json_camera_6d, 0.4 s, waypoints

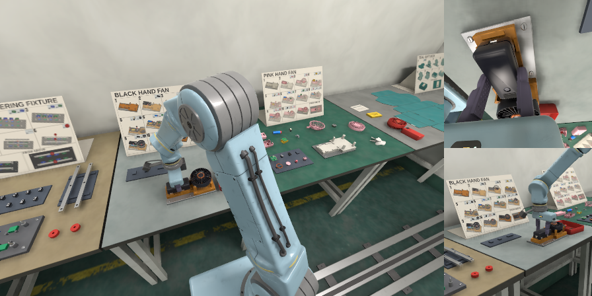R -174 122 667, 0 75 67, -32 -63 71, 39. Base. Camera 585, 0 -75 -66
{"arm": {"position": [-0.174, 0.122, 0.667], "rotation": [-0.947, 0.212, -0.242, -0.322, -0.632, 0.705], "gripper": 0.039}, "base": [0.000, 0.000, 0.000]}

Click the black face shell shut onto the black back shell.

{"arm": {"position": [-0.174, 0.126, 0.671], "rotation": [-0.947, 0.213, -0.242, -0.323, -0.631, 0.706], "gripper": 0.030}, "base": [0.000, 0.000, 0.000]}
